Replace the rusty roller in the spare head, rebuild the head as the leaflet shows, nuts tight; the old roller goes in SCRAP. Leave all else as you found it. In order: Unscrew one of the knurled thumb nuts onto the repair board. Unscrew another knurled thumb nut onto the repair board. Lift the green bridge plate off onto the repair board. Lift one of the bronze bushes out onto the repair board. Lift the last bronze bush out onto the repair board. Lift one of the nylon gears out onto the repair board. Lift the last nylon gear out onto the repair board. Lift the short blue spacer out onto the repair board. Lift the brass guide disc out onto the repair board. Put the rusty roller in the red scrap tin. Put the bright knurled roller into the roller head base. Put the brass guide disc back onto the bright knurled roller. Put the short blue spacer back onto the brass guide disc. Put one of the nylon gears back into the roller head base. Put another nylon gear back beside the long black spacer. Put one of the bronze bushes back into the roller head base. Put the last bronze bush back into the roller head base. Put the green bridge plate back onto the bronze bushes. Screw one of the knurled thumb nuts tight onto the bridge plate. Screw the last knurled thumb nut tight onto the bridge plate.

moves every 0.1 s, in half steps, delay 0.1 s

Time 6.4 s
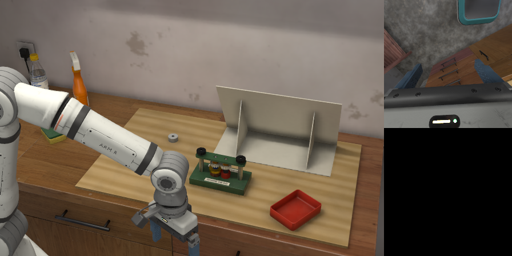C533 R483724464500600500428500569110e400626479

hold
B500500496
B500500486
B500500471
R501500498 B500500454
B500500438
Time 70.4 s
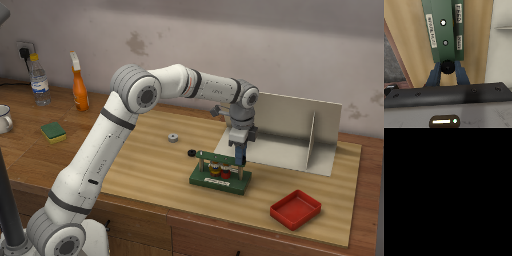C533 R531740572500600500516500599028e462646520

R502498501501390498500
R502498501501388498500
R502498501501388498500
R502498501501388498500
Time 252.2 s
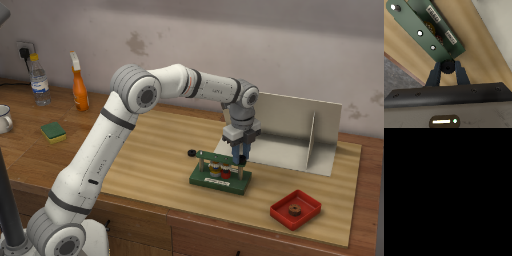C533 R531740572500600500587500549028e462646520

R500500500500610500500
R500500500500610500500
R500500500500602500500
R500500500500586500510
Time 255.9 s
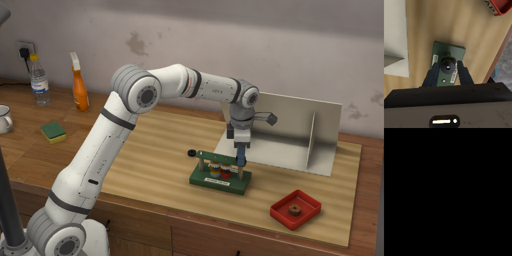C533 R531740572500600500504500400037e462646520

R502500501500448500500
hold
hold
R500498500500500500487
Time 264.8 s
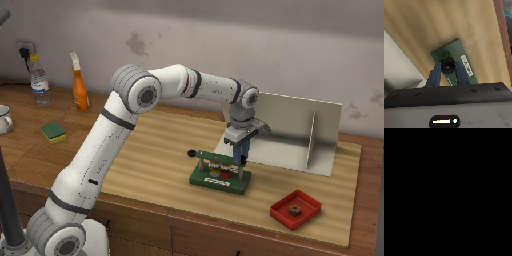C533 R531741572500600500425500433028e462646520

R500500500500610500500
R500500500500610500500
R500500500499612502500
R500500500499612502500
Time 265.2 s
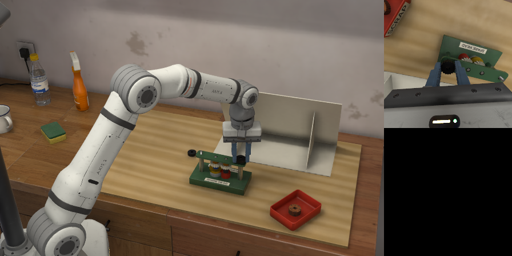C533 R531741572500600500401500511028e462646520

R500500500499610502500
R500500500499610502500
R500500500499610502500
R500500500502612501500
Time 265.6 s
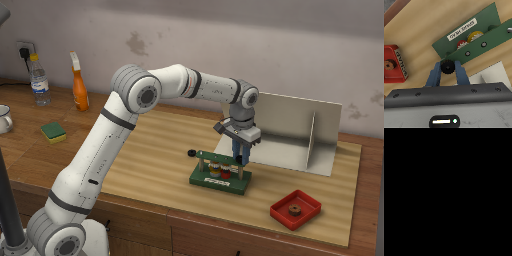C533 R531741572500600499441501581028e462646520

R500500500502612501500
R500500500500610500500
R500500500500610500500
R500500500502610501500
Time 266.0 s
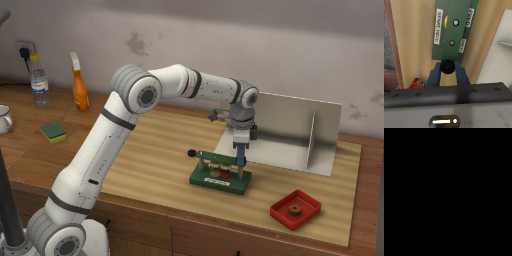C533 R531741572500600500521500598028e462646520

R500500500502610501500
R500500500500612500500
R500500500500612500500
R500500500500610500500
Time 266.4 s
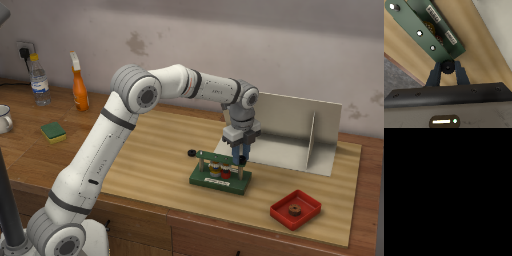C533 R531741572500600500587500549028e462646520

R500500500500610500500
R500500500500610500500
R500500500500602500500
R500500500500586500510
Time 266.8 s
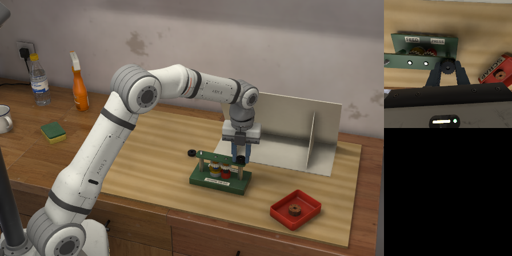C533 R531741572500600500595500470028e462646520

R500500500500552500509
hold
hold
hold
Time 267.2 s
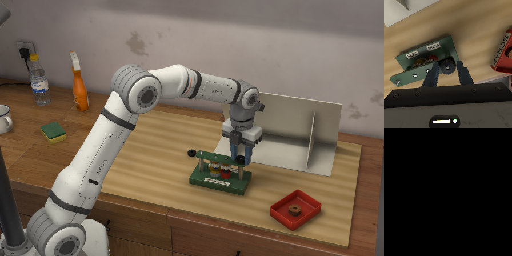C533 R531741572500600500581500441037e462646520

hold
R500500500502458501500
R500500500502416501500
R500498500500398500500
R500498500500392500500
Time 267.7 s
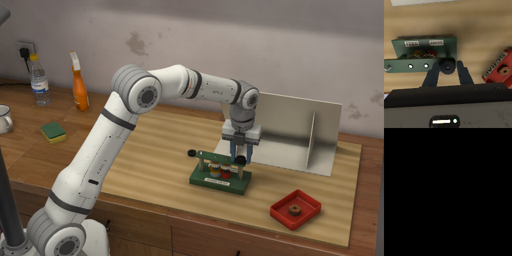C533 R531741572500600500598500478037e462646520

R500500500500390500500
R501500498501390498500
R498500499501390498500
R498500499500388500500
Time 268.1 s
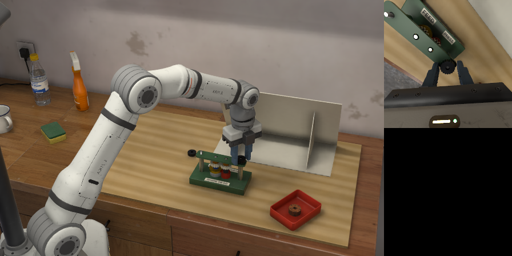C533 R531741572500600500582500557037e462646520

R500500500500388500500
R500500500500390500500
R500498500500390500500
R500498500500390500500
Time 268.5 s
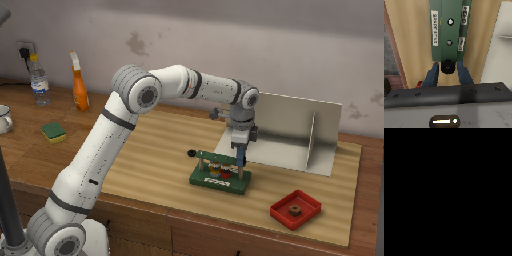C533 R531741572500600500501500600037e462646520

R500500500500390500500
R500500500500390500500
R500500500500388500500
R500500500500388500500
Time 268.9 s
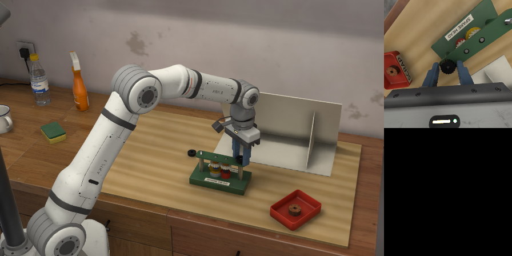C533 R531741572500600500434500575037e462646520

R498500499500390500500
R498500499501390498500
R500500500501390498500
R500498500500390500500
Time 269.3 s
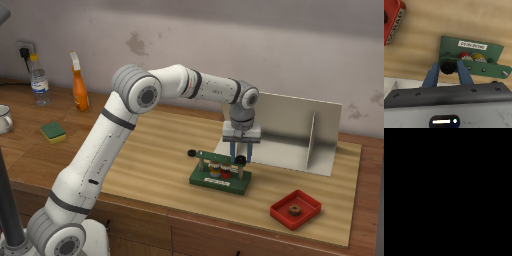C533 R531741572500600500400500501037e462646520

R500498500500390500500
R500500500500390500500
R500500500500388500500
R500500500500388500500
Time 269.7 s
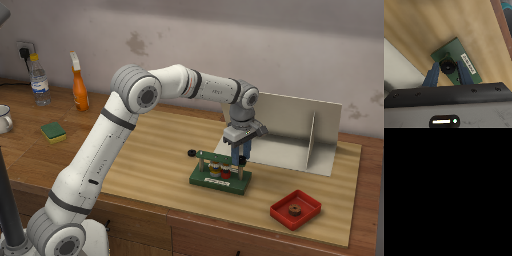C533 R531741572500600500432500427037e462646520

R500500500502390501500
R500500500502390501500
R500500500501394498500
R500500500501406498500
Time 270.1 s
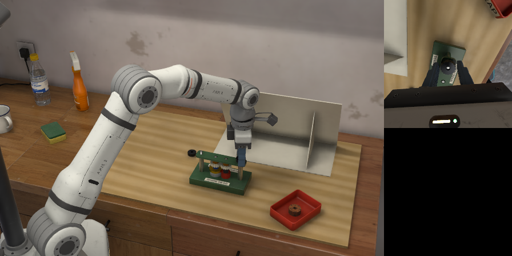C533 R531741572500600500518500402037e462646520

R498498499500442500500
hold
hold
R500500500500500500483
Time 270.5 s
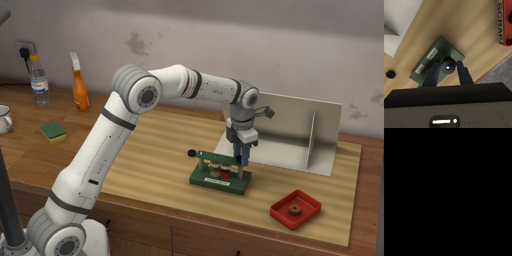C533 R531741572500600500543500410037e462646520

hold
hold
hold
hold
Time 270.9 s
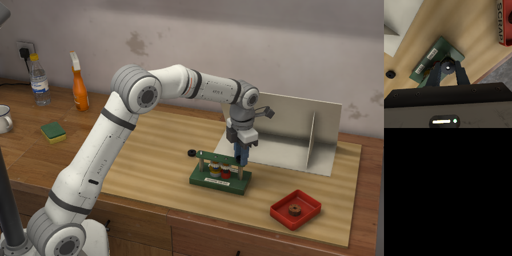C533 R531741572500600500543500410028e462646520

hold
R500498500500532500490
R500498500500562500500
R500498500500572500500
R500498500500574500500
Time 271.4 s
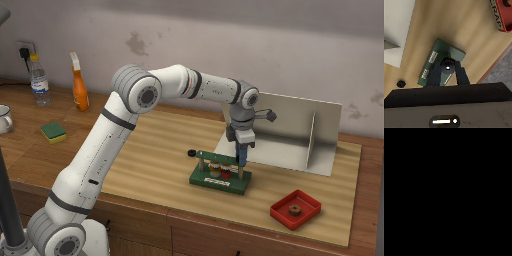C533 R531741572500600500514500401028e462646520

R500498500500574500500
R500498500500574500500
R500498500500574500500
R500498500500574500500
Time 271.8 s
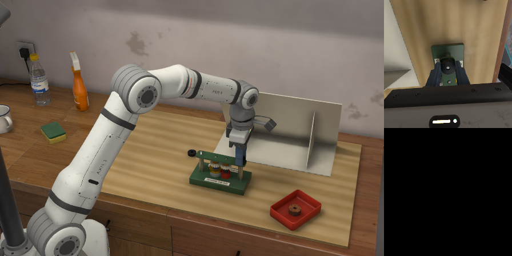C533 R531741572500600500459500409027e462646520

R500498500500572500500
R500498500500572500500
R500498500500574500500
R500498500500576500500
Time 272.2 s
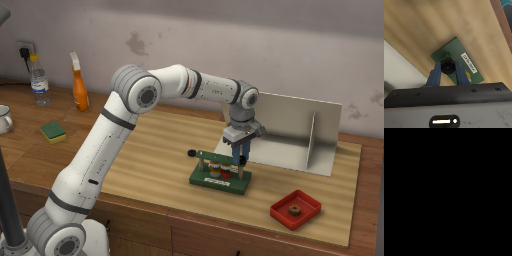C533 R531741572500600500418500443028e462646520

R500498500499576502500
R500498500499574502500
R500500500501472498500
R500500500501442498500
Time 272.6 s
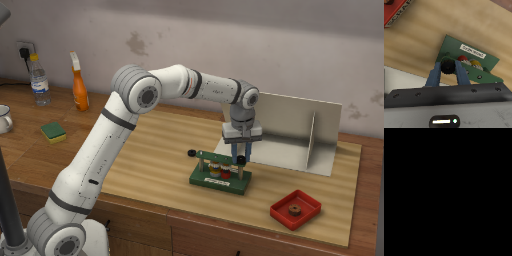C533 R531741572500600500401500484029e462646520

hold
hold
hold
R500500500500498500511
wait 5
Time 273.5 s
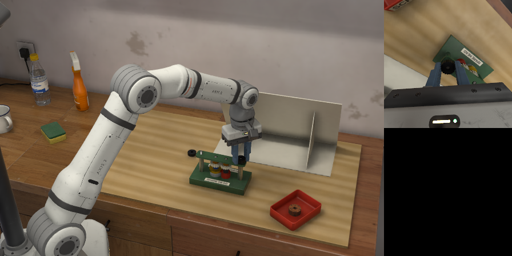C533 R531741572500600500407500463027e462646520

hold
hold
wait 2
R498486499
R498474501
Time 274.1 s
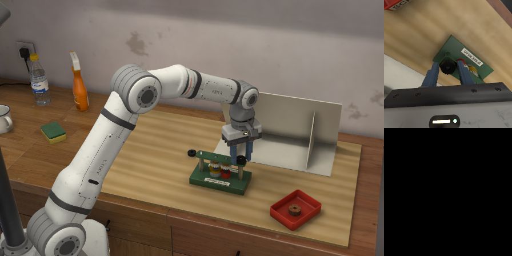C533 R531741572500600500407500462038e462646520

R487464509500494500500
R473464519500486500504
R451476537500474500500
R434492551500466500500
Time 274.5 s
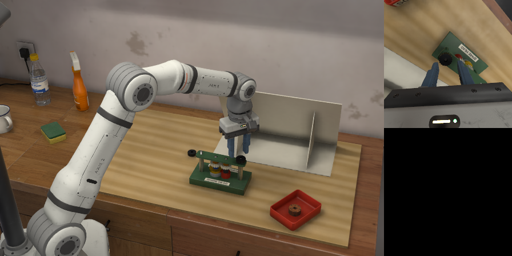C533 R528734574501600500409501458038e459644520

R425500561500460500500
R426500565500458500500
R429500570500458500500
R434500574500458500500
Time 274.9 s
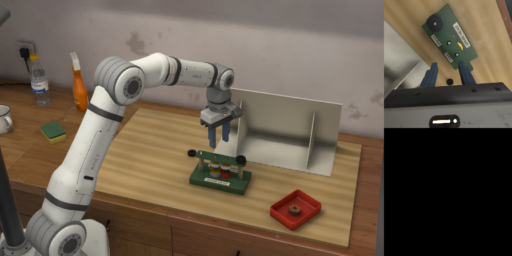C533 R513733587501600500425500434042e452642524

R439502578500458500500
R444504581501460502500
R452518575501464502500
R460536563500470500500
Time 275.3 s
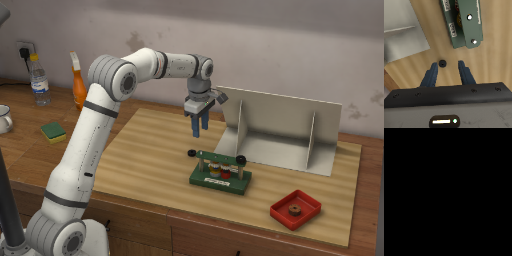C533 R499734604500600500450500414042e448645532

R473556542500480500500
R487570521502490501500
R498572506502496501500
R500562500
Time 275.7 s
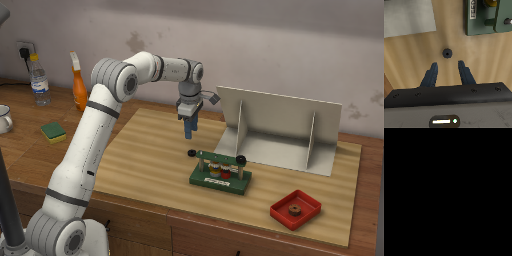C533 R493745614500600500464500407042e448651541

R498542499
R500522500
hold
hold
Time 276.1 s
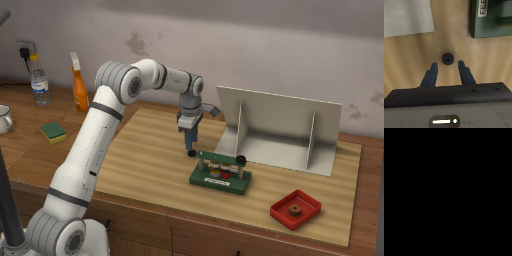C533 R493755614500600500465500406042e449654543

hold
R501510498
R501522498
R500532500
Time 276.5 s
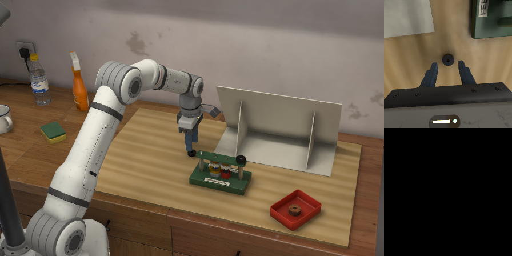C533 R493756614500600500465500406042e449655544

R500538500
R500532500
R502518501
R500506500
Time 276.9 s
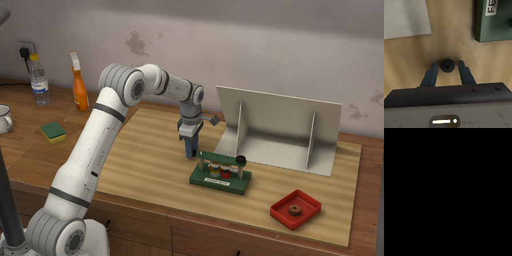C533 R493763614500600500465500406042e451657546

hold
R500500500500500500482
hold
hold
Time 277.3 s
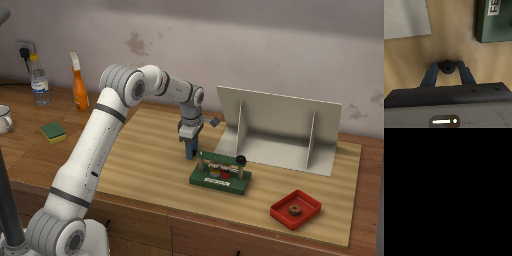C533 R493764614500600500465500406042e451658546

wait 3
R500500500500500500495
hold
hold
R500484500
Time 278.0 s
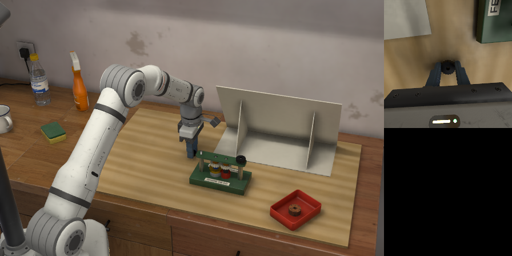C533 R493764614500600500465500406028e451658546

R498464499
R498434499
R501410498
R504398487498490499500
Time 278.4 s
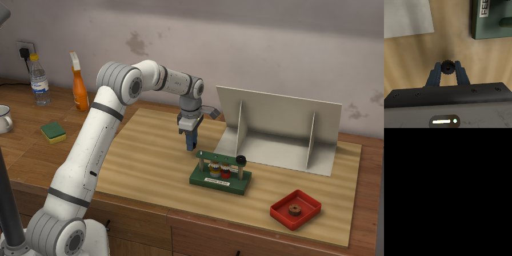C533 R493754614500600501465501406028e449655544

R507400471498476499500
R514420446500454500500
R519446422500432500500
R523472409500420500500
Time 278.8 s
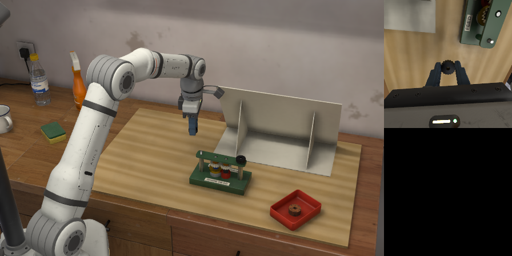C533 R496735605501600500490500400028e446646535

R524492407500418500500
R522504419500428500500
R517510438500444500500
R508514467498470499500
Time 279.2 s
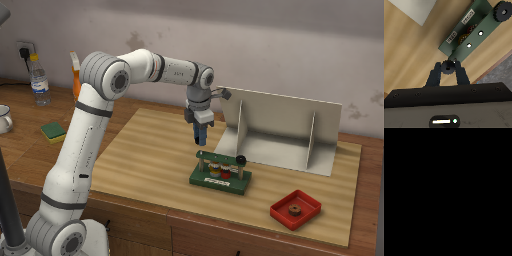C533 R501734586500600501545501411028e445638522

R503514490498490499500
R500510500
hold
hold
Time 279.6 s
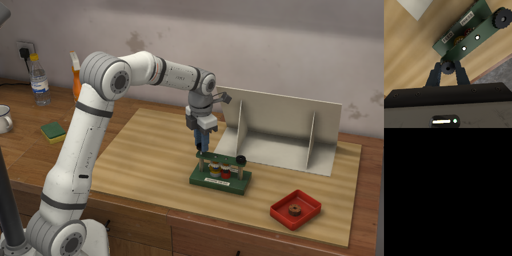C533 R501736584500600500553500415028e445637521

hold
hold
R500504500
R500508500
R500510500
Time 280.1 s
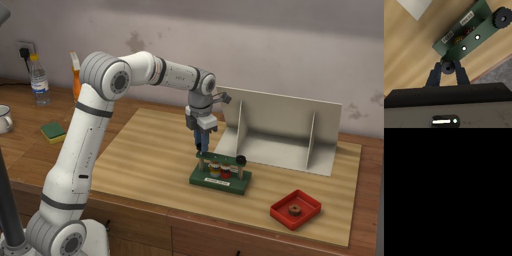C533 R501736584500600500553500415028e445638521

R500508500
R500508500
R500508500
R500508500
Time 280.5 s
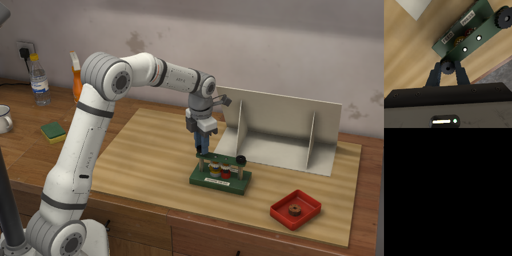C533 R501739584500600500553500415028e446638521

R500508500
hold
hold
R500506500500536500500
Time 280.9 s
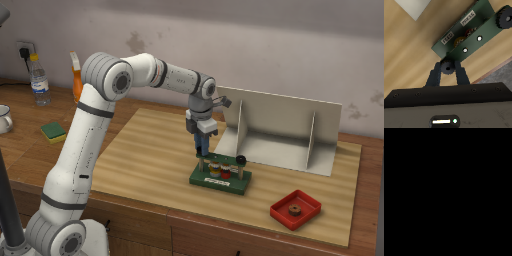C533 R501739584500600500553500415028e446638522

R500506500500576500500
R500506500500598500500
R500506500500606500500
R500506500499610502500
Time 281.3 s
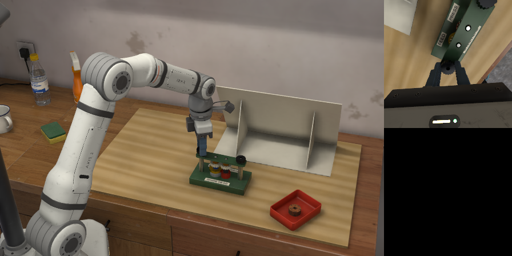C533 R501739584501600500509500400028e446638522

R500504500499612502500
R500504500500612500500
R498504499500612500500
R498504499500612500500
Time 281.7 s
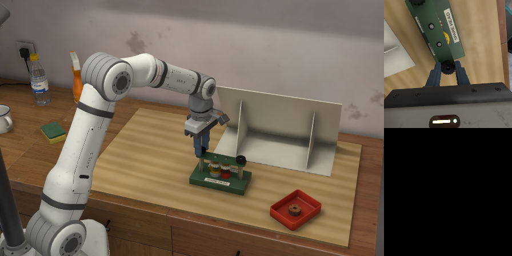C533 R501739583500600500432500426028e446638521

R500504500500612500500
R499504502500612500500
R499504502499612502500
R499504502499612502500
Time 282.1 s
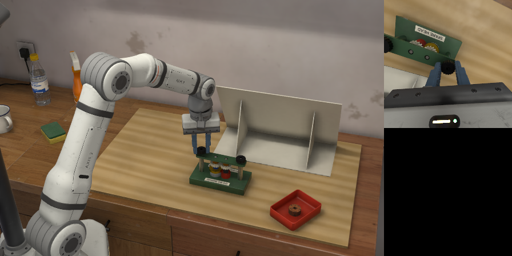C533 R501740583500600500400500501028e446638521

R499504502500612500500
R499504502500612500500
R499502502500612500500
R499502502500612500500
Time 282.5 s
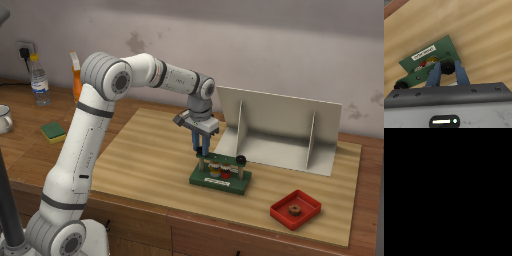C533 R500740583500600500442500581028e446638521

R501502502500612500500
R501502502500612500500
R501502502500612500500
R501502502500612500500
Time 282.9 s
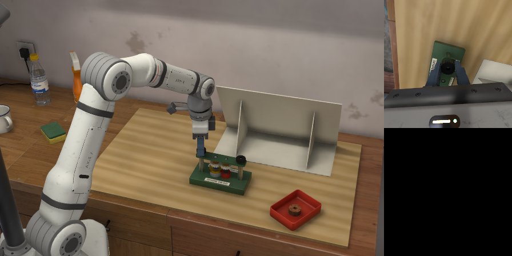C533 R500740584500600500512500599028e446638522

R501502502500612500500
R502502501500612500500
R502502501500612500500
R502502501500610500500
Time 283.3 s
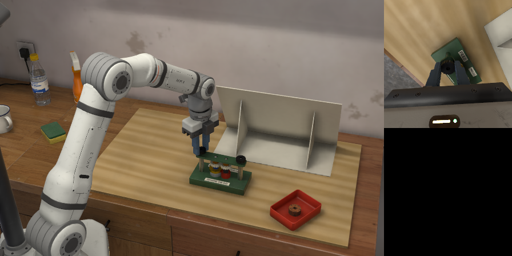C533 R501740584500600500582500558028e446638522

R502500501500608500500
R502500501500602500500
R502500501500588500510
R500500500500552500500
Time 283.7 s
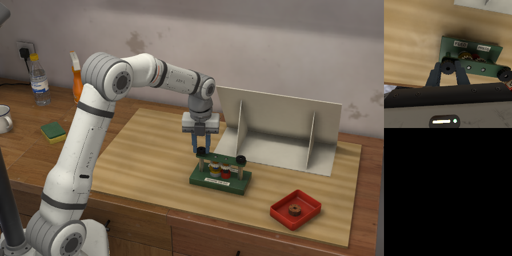C533 R501740584500600500598500481028e446638522

hold
R500500500
hold
hold
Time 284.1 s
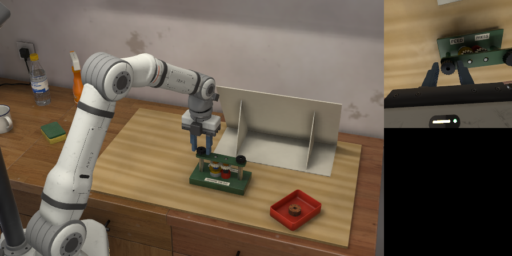C533 R501740584500600500591500459038e446638522

R500500500500464500500
R500500500502426501500
R500500500502404501500
R499500498500394500500
